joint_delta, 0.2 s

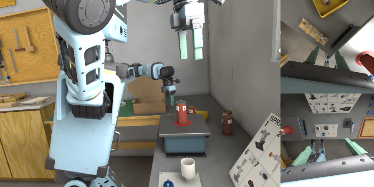R joints 6 134 46 102 -41 101 -140, 357 -298 515, 0 0 -100, 0 -100 0, 110. L joints 118 66 -99 121 93 -87 70, 404 309 200, 0 0 -100, 25 -97 0, 53. Torso joints 463. Base. Camera 194 -794 531, 2 98 -21, 99 -5 -12

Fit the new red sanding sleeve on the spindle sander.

R499500499500500499500500 L482524501496484503685500 B500500500
